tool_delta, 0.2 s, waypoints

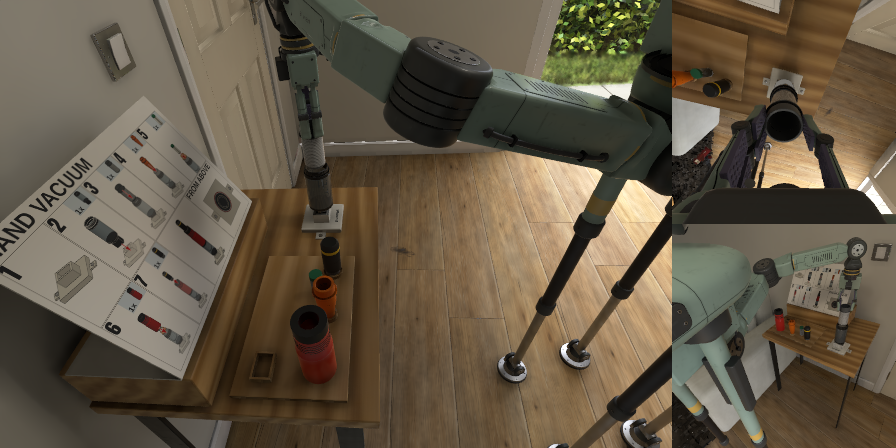R -82 349 704, 0 100 0, -17 0 98, 45. Base. Camera 618, -5 67 74, 100 8 0

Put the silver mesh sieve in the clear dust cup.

R500500530500500499497 B500500500
